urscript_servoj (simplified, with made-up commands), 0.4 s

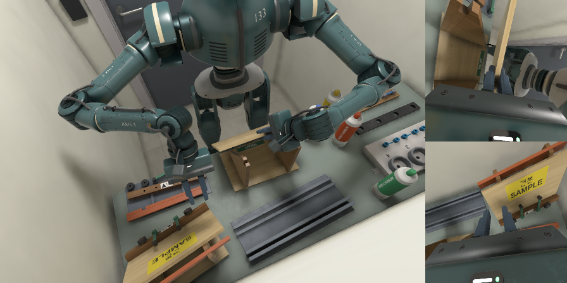R joints 78 55 -72 119 58 -83 56, 512 -213 268, 57 2 -82, 10 -99 4, 26. L joints 66 31 -70 103 -70 87 -6, 338 19 207, -49 -44 -75, -80 -11 59, 9. Torso joints 485. Base. Camera 707 -159 842, -52 2 -86, 21 97 -10
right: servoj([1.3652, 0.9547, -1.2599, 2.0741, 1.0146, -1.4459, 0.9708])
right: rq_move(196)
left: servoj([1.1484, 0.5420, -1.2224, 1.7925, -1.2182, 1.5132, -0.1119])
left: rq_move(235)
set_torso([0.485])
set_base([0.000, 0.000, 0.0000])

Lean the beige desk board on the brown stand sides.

right: rq_move(194)
left: servoj([1.1472, 0.5388, -1.2235, 1.7777, -1.2193, 1.5168, -0.1255])
left: rq_move(255)
